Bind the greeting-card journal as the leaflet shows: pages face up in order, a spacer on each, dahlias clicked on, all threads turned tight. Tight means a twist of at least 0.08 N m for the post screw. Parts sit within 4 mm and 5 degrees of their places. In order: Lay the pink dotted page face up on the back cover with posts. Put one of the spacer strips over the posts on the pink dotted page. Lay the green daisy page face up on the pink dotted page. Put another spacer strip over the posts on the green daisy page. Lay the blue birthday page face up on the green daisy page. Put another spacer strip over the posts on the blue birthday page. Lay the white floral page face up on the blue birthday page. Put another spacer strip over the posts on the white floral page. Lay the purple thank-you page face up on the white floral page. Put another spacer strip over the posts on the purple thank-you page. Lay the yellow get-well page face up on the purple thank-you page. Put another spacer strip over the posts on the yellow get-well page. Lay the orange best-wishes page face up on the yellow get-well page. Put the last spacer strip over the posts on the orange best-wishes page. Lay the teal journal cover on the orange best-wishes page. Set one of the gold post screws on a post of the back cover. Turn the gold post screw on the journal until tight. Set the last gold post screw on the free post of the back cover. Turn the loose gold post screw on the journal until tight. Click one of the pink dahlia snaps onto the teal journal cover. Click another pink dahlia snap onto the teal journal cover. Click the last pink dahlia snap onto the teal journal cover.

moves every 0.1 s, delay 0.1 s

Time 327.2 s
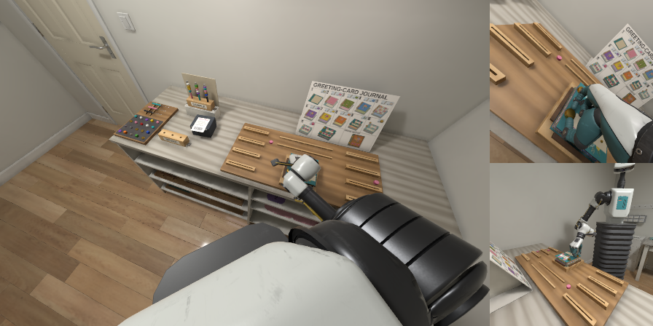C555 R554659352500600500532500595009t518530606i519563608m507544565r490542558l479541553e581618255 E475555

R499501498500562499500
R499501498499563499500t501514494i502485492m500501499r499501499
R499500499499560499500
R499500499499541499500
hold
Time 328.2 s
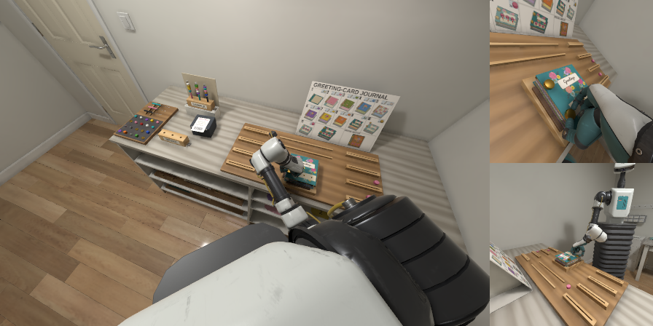C555 R554659351500600500600500507010t517530607i518563608m507545564r489543557l478542552e547627272 E475555

R500499499500481500500t500498500i500502500r500500501l500500501
R501499500500460500500t500496501i500503500r500500501l500500501
R501499500500444500500i500503500
R501499500500437500500t500498500l500500499
R501498501501436500500t500500499i500501500m500499503r500499501l501499501
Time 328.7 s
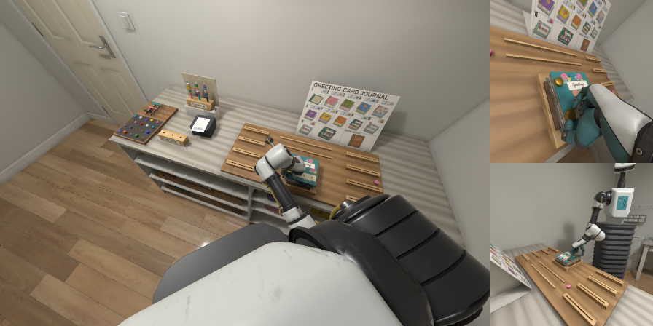C555 R554659351500600499587500549014t517526607i518566608m507545564r490543557l478542553e555628263 E475555

R500498502501436500500t500501499m500499505r500500503l501498503
R499498502501436501500i499500500m500500506r500498505l500499503
R497498501500438501500m500500506r500500504l501499504
R497497501500442501500m499499505r500500502l501499504
R496497501500447501500r500500502
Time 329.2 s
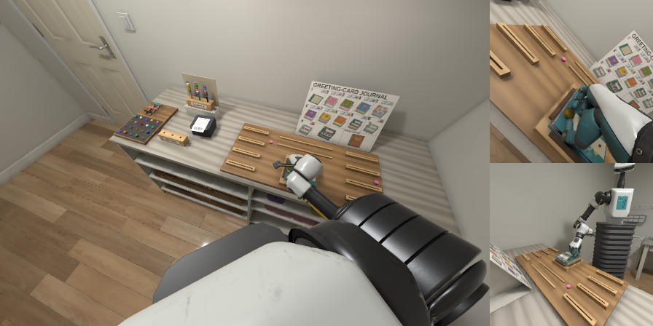C555 R554659352502600500503500600014t517527606i517567608m507545570r490541562l478540556e592609257 E475555

R497498502500450501500m500500502r500500502
R497498502500456501500m500500501l500500501
R498498502500462501500r500499501
R498498501499467501500r500499501
R498498501499469500500
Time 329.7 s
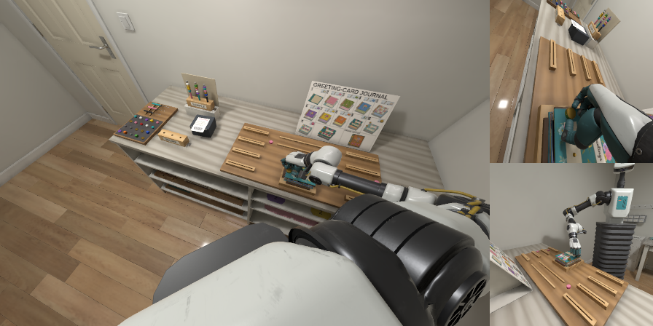C555 R553659352501600500431501573013t517527606i517567608m506543574r490541565l478539559e611580273 E475555

R498498501500469500500r500499501
R497498500500466500500
R497498499500465501500
R496498499499464501500i500500499
R497498499499459500500
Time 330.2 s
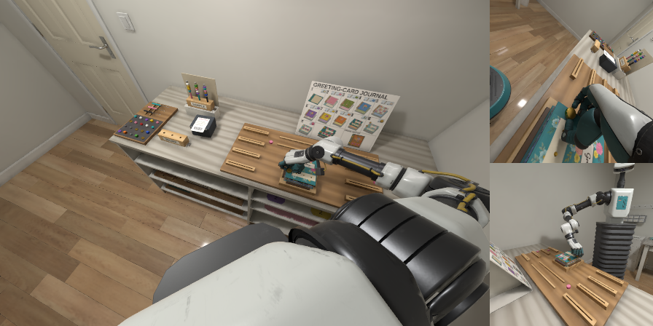C555 R553659352501600500404501528013t517527606i517567608m506543574r490540566l478539559e609581281 E475555

R497498499500453500500
R497498499500449500500
R497498499500447500500
R497498499499450499500
R498498499499467499500
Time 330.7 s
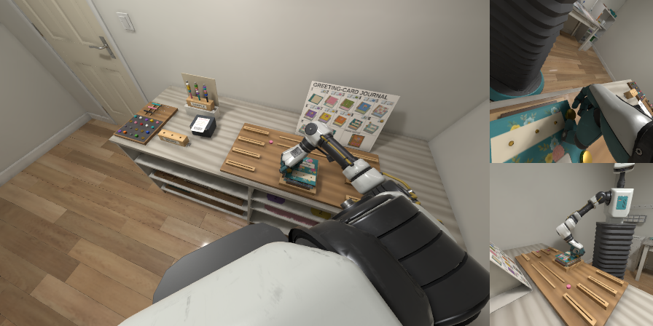C555 R552659352500600501411500454013t517527606i517567607m506543574r490540566l478539559e591600290 E475555

R499499499
hold
R501499499500500499500
hold
Rt500501500
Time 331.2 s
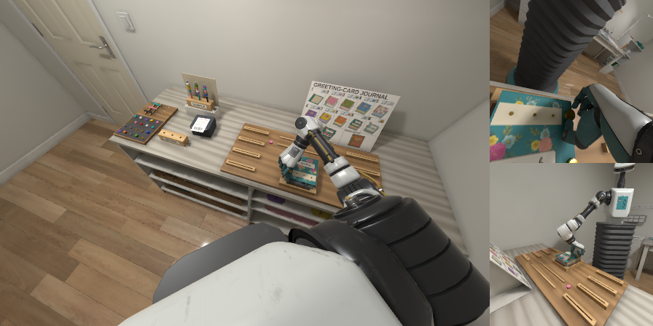C555 R552659352500600500428500430013t517527606i517567607m506543574r490540566l478539559e582606294 E475555

R499499499500505499500t500505500i500496501
R499500499500512499500
R500501500500526500500t500503500i500495500
R500500499501540500500t501498500i501494500
R501500499501550500500t501502499i501496498
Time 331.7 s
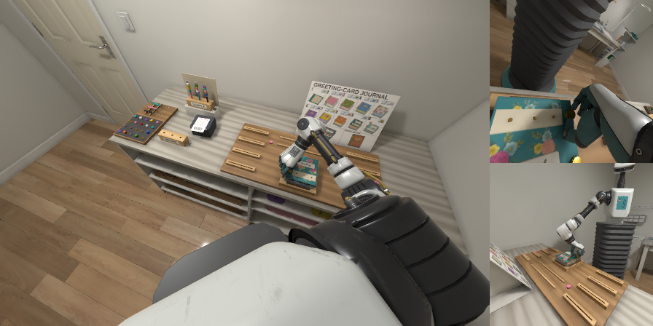C555 R552659352501600500419501442009t517529606i518564608m506543574r490540566l478539559e586604292 E475555

R502500499501552500500m500500498r500500498l501500499
R502500500500551501500t501504498m500500497l501500498
R502499500500546501500t501504498i501495497r500500497l501500497
R501499500501539501500i501494497m500500497
R501499500501534500500t500504499i501493497r500501498l500501498
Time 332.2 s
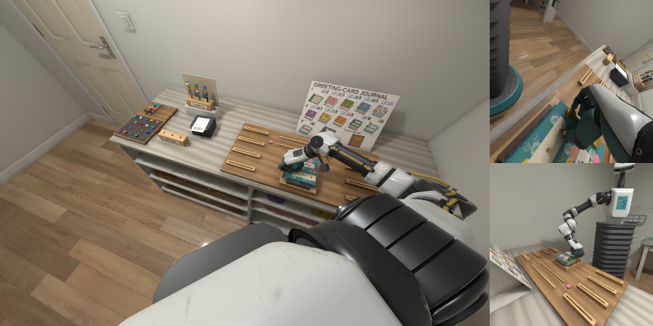C555 R553659352501600500402501518009t517530606i518564608m506543571r490540564l479539557e607585282 E475555

R500499499501533500500i501492497m500500498r500501498
R500500499500532500500t500505498i501491496m500500498r500501498l500501498
R500499499501532500500r500501498
R500499499501533501500t501506497i502490495
R500499499501534500500t500507497m500501499r500501499
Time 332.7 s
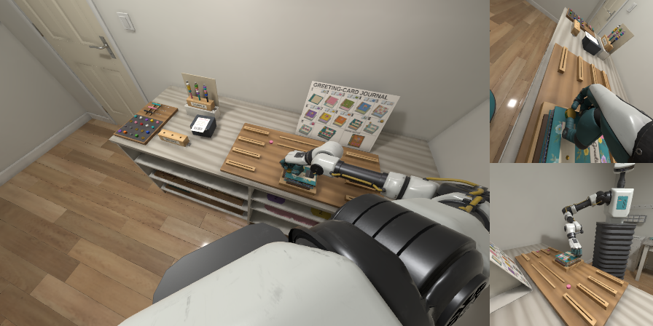C555 R553659352501600500425501566008t518530606i518564608m506543568r490541561l479540555e612579275 E475555

R500500499500541500500t500508497i502489495r500501499l500500499
R500500499500550500500
R500500499501556500500t500509496i502488494m500500499r500500499
R500500499501559499500
R500500499500561499500t500510495i502487493m500500498r500500498l500501499
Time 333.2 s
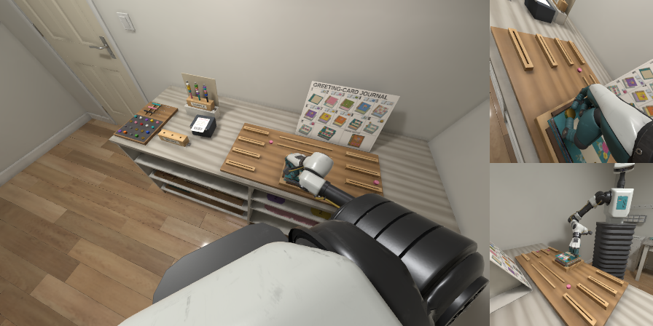C555 R554659352500600500486500599009t518530606i518564608m506544567r490542559l478541553e599602259 E475555

R499500499500562499500
R499500499500563500500t500512494i503486492
R498500499500562500500
R498500499500563500500t500513494i503485492m500500499r500501499l501500499
R498500499499562499500
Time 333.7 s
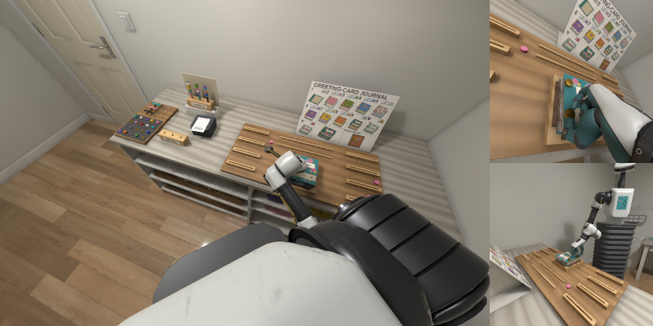C555 R554659351500600501577500564009t518530606i519563608m506544565r490542557l478541552e561626260 E475555

R498500500499546499500
R499500500499524499500
Rt502514493m500501499r499500499l500500499
R500500500
hold
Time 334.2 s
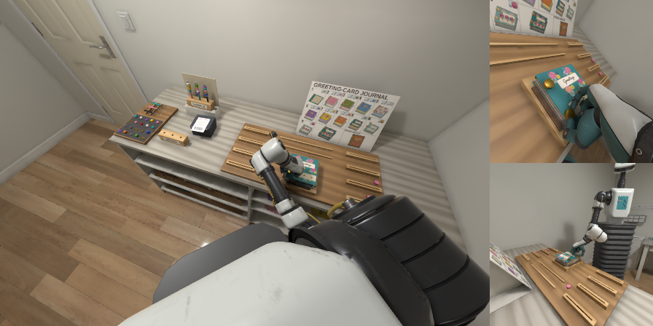C555 R554659350501600501600499507009t516530606i520563608m506545564r490543556l479541551e547627272 E475555

Rt502513494
R500500501500497500500t501507497i500493496
R500499501500493500500t500499500i500501500
R500499501500479500500t500497500i500502500
R501499501499459500500t499496500i500503500
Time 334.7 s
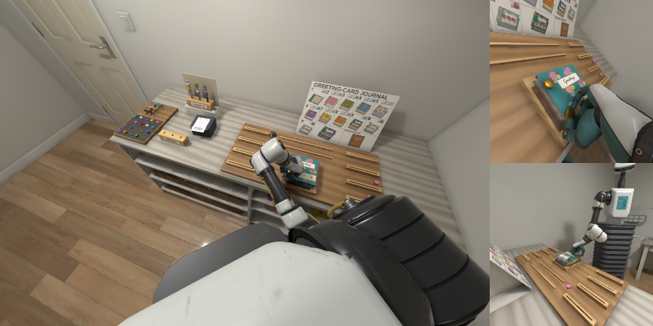C555 R554659351501600501599499510010t517530606i520563608m506545563r490543556l478541551e547628272 E475555

R501499500500443500500t500497500
R501498500500436500500t500499500
R500498500501436500500i500501500m500499501r500500501l500500501
R500498501500436500500i499501500m500499505r501497503l500500503
R499498502500436501500t500501500i498501500m500500506r500498506l500499503
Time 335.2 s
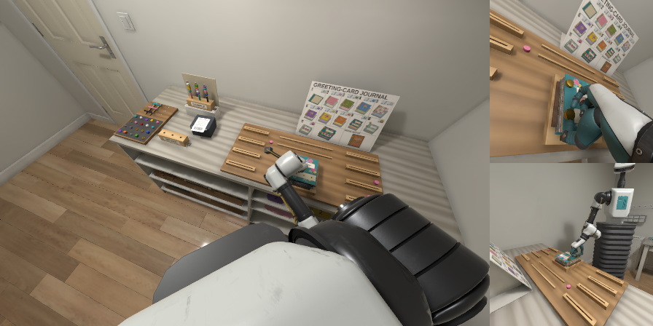C555 R554659352501600500559499581015t517526606i520567608m506545563r490543556l478541551e568624257 E475555

R498498502500438501500m500500506r500499504l501498505
R497498501500442501500m500500505r500500503l500499503
R496498500500447501500i499500500m500499505r500500502l500500503
R496498501500451501500r500500502l500500502
R497498502499457501500r500500502
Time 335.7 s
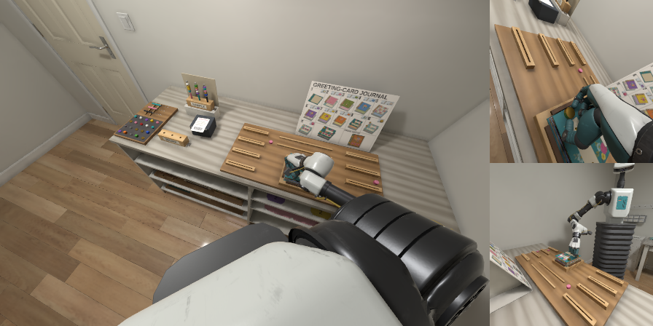C555 R554659352502600500466500594014t517527606i518567608m506544572r490540562l478540556e605595263 E475555

R498498502499463501500t501500500r500500502l501500501
R498498501499467501500r500500502l501500501
R498498501500469501500r500500502
R498498501500468500500l500499501
R498498500500466500500
